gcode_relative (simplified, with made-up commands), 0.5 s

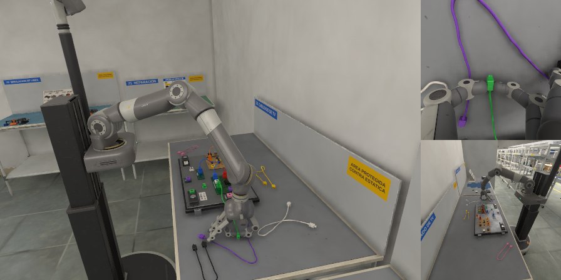R 539 -398 6, -7 2 -100, -97 22 7, 7, tips 0 -18 158, 30 114 165, 0 13 160, -30 108 171. Base. Camera 302 -1188 739, 18 92 -36, 98 -21 -6

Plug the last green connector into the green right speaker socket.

G91 G1 X0.0 Y0.0 Z0.0 A0.0 B0.0 C0.0 S28.5
M100 (thumb) 0.0 -9.3 1.5
M100 (index) 0.0 7.7 -6.6
M100 (middle) 0.0 10.4 2.7
M100 (ring) 0.0 13.0 -11.0
